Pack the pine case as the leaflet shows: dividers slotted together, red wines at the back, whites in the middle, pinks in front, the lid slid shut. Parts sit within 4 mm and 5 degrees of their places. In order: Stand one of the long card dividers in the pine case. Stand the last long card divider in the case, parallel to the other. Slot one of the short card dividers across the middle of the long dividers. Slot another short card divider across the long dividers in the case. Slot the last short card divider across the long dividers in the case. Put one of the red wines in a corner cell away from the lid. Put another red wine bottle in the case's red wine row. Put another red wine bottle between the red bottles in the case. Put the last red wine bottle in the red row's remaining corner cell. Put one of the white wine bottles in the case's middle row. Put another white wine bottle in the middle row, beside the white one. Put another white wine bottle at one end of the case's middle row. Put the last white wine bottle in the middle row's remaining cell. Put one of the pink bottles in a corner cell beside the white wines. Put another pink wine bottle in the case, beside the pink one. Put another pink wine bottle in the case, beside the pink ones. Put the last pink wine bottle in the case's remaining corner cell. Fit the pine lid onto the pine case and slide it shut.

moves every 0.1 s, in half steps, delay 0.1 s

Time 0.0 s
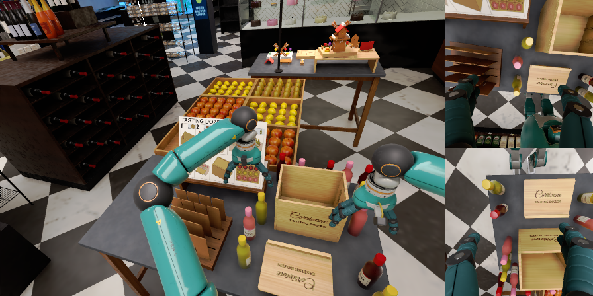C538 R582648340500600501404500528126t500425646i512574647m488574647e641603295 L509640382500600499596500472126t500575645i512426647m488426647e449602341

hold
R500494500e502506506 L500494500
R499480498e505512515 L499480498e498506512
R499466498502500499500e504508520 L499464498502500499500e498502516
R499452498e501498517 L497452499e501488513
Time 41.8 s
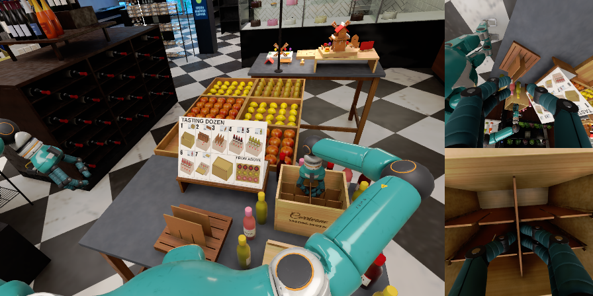C538 R570684402506600499595494468008t500487645i512512646m488511646e592603336 L377620379549587505488500599026t500522646i512479647m488479647e337585303

R500486500
R498458501
R496432502
R491420500499498498500
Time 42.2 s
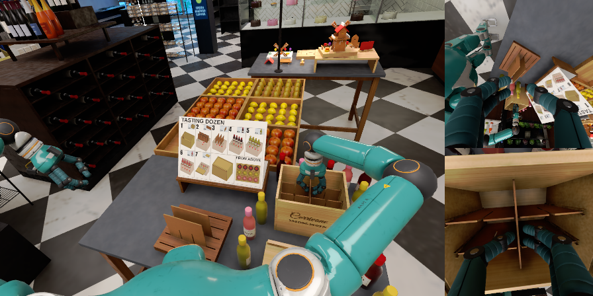C538 R569676402506600499595494468012t500485645i512515647m488514646e592600335 L377620379549587506488500599026t500522646i512479647m488479647e337585303

R472432497499492498500
R444456492500482500500
R416480488499472503500
R395494484499464503500e481490526
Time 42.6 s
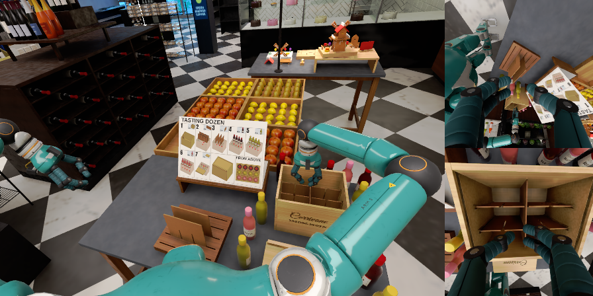C538 R558666400506600500598494481012t500485645i512515647m488514646e591597336 L377620379549587506488500599026t500522646i512479647m488479647e337585303

R385500482499460503500
R383502481499460503500
R383500481499460503500
R385502480499460503500
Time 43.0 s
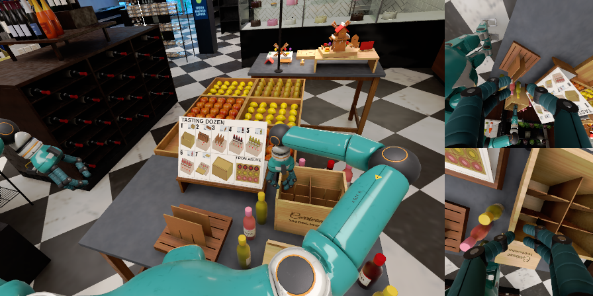C538 R536666396505600501600495507012t500485645i512515647m488514646e586596342 L377620379549587506488500599026t500522646i512479647m488479647e337586303

R385502482499460503500e450498550
R383502481499460503500e440496552
R383502481499460503500e435500552
R385504480499462503500e429504552
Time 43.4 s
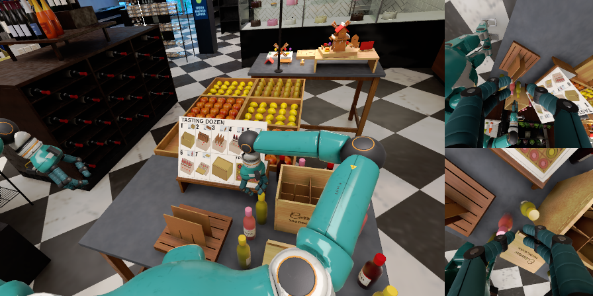C538 R510666392504600502593496537012t500485645i512515647m488514646e575596353 L377620379549587506488500599026t500522646i512479647m488479647e337585303

R384502483499462503500e422504551
R383500481499460503500e416504547
R385500480497460503500e412506543
R383500481497460503500
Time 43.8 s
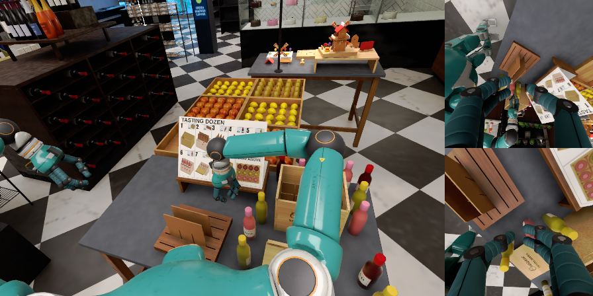C538 R485666387502600502578497563012t500485645i512515647m488514646e557597364 L377620379549587505488500599026t500522646i512479647m488479647e337585303

R383502481499460503500
R383502481499460503500
R387502481499462503500
R392504481498464501500
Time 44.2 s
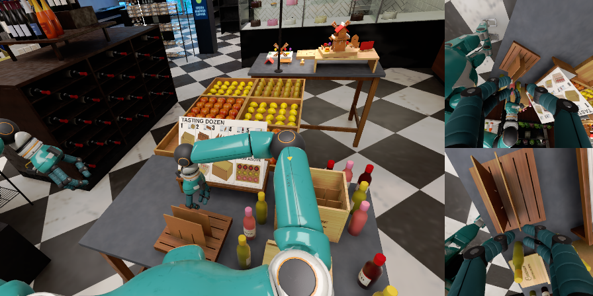C538 R459667383501600500555499583012t500485645i512515647m488514646e535599371 L377620379549587506488500599026t500522646i512479647m488479647e337585303

R410514484498470501500e416510502
R443532490501480502500
R472532497501490502500
R493518499
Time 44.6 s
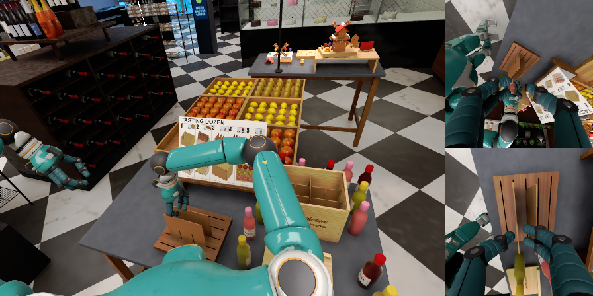C538 R443671380500600500538500593012t500485645i512515647m488514646e517602372 L377620379549587506488500599026t500522646i512479647m488479647e337585303

R500504500
hold
hold
R498522494t500497500i500502500m500503500
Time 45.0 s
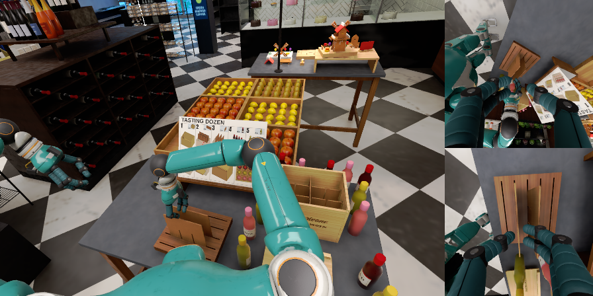C538 R442672380500600500537500593012t500485645i512515647m488514646e516604372 L377620379549587506488500599026t500522646i512479647m488479647e337585303

R497544488
R498552490
R498546496
R500530500
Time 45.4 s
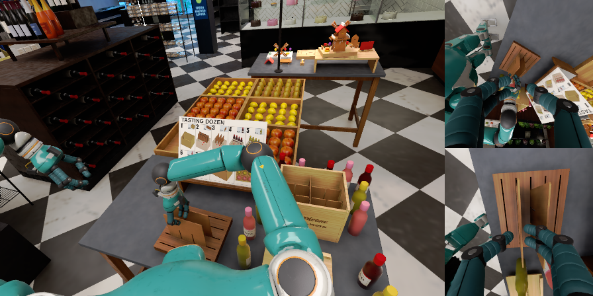C538 R442681378500600500537500593017t500482645i512516647m488517646e515608373 L377620379549587505488500599026t500522646i512479647m488479647e337585303

R500510500
hold
hold
Rt500503500i500495500m500496500
Rt500504500
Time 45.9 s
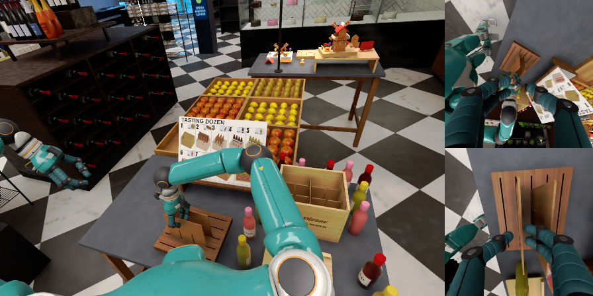C538 R442684378500600500538500593018t500482645i512517647m488517646e515611373 L377620379549587506488500599026t500522646i512479647m488479647e337585303

Ri500495500m500496500
Rt500504501i500494500m500495500
Rt500504501i500495500
Rt500504500i500494500m500495500
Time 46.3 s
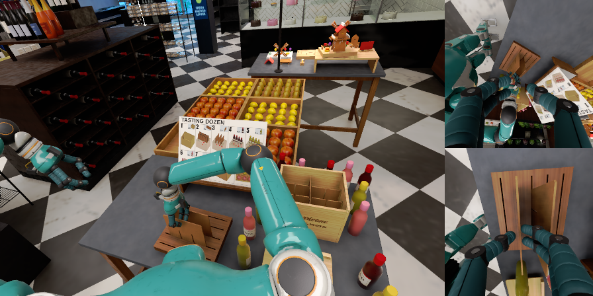C538 R442684378500600500537500593007t500487645i512510647m488512646e515611373 L377620379549587506488500599026t500522646i512479647m488479647e337585303

Rt500505500i500495500m500495500
Rt500506500m500495500
Rt500501500i500499499m500495500
Rt500509495i500491496m500494497
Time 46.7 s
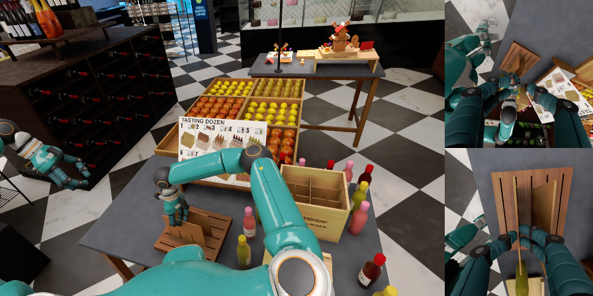C538 R442684378500600500538500593000t500490647i512507648m488508647e515610373 L377620379549587506488500599026t500522646i512479647m488479647e337585303

Rt500518489i500483491m500487492
Rt500526484i500478488m500482489
R500496500t500524485
R500476500500498500500t500524486i500479489m500483491
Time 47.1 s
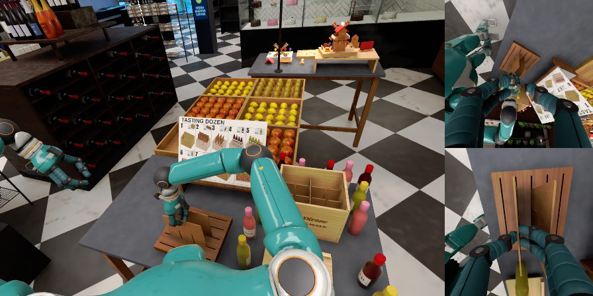C538 R442683378500600500538500593000t500492645i512506646m488506645e515610373 L377620379549587505488500599026t500522646i512479647m488479647e337585303

R503450501
R515422504500496500500e520452496
R527402506500490500500e530440494
R534392507500488500500e535440491
